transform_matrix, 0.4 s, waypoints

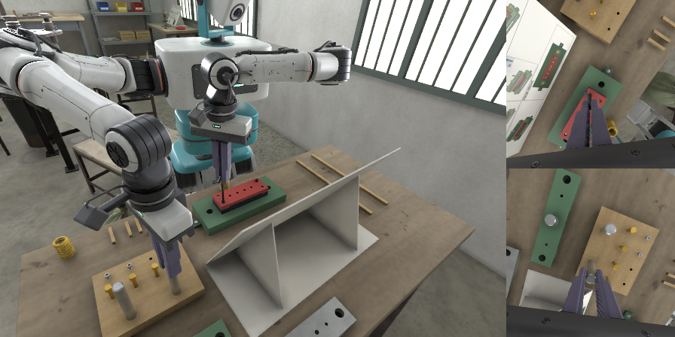R 537 -276 112, 0 0 -100, -94 -34 0, 17. L 364 -106 144, 0 -1 -100, -69 -73 1, 5. Base. Camera 854 -282 539, -72 39 -58, 45 89 4
right matrix: 0.342 -0.940 0.004 0.537 -0.940 -0.342 0.002 -0.276 0.000 -0.005 -1.000 0.112; gripper: 0.017
left matrix: 0.728 -0.686 0.002 0.364 -0.686 -0.728 -0.010 -0.106 0.008 0.006 -1.000 0.144; gripper: 0.005
base: 0.000 0.000 0.000

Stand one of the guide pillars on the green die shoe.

right matrix: 0.342 -0.940 0.003 0.537 -0.940 -0.342 0.002 -0.276 -0.001 -0.003 -1.000 0.118; gripper: 0.000
left matrix: 0.751 -0.661 0.000 0.364 -0.661 -0.751 0.003 -0.106 -0.001 -0.002 -1.000 0.143; gripper: 0.000
